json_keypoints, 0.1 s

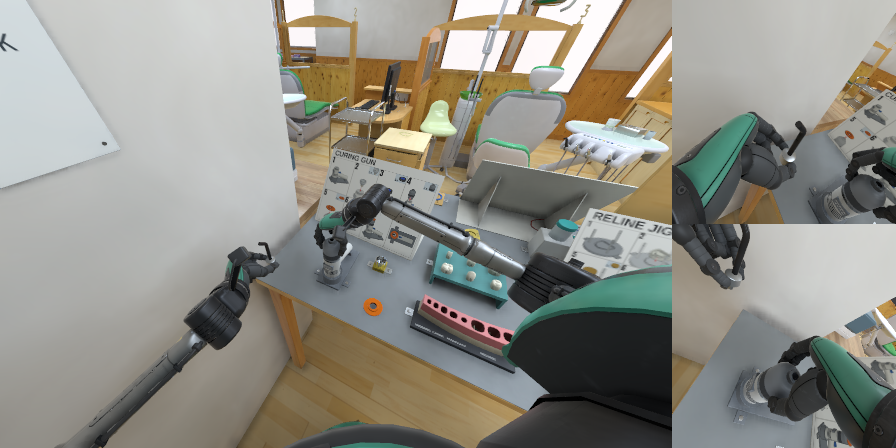R 503 -170 143, 0 -1 -100, 82 57 -1, 45, tips 15 16 124, 23 76 125, 6 77 125, -10 40 58, -21 40 53. L 479 1 179, 44 -70 -57, -85 -53 -1, 9, tips 15 -30 124, 15 -65 125, 7 -45 65, -10 -42 58, -22 -41 53. Base. Head -20 40. Camera 86 -30 612, 71 -26 -65, -34 -94 0
{"right": {"points": [503.9, -168.7, 263.4, 476.8, -188.9, 143.8, 530.2, -151.8, 143.1], "thumb": [15.0, 16.3, 124.4], "index": [23.4, 75.9, 125.4], "middle": [6.0, 76.6, 124.9], "ring": [-10.0, 40.1, 58.4], "little": [-21.2, 40.0, 53.3]}, "left": {"points": [426.1, 84.6, 246.9, 466.6, -6.7, 178.7, 491.5, 8.9, 179.0], "thumb": [14.9, -30.3, 124.4], "index": [15.0, -64.8, 125.1], "middle": [6.6, -44.6, 64.6], "ring": [-9.8, -42.0, 57.8], "little": [-21.5, -40.8, 52.5]}, "base": [0.0, 0.0, 0.000], "head": [-0.349, 0.699]}

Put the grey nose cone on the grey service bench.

{"right": {"points": [504.5, -168.8, 263.1, 491.5, -191.0, 143.3, 516.3, -147.6, 143.0], "thumb": [16.1, 34.2, 121.3], "index": [22.6, 67.5, 124.3], "middle": [6.1, 68.1, 123.1], "ring": [-9.5, 41.2, 56.7], "little": [-20.7, 40.3, 52.2]}, "left": {"points": [426.0, 84.9, 247.1, 470.5, -3.9, 179.0, 487.5, 6.7, 179.1], "thumb": [15.2, -36.3, 123.0], "index": [16.0, -58.8, 124.0], "middle": [6.5, -44.8, 64.1], "ring": [-9.9, -42.0, 57.7], "little": [-21.2, -40.8, 52.7]}}
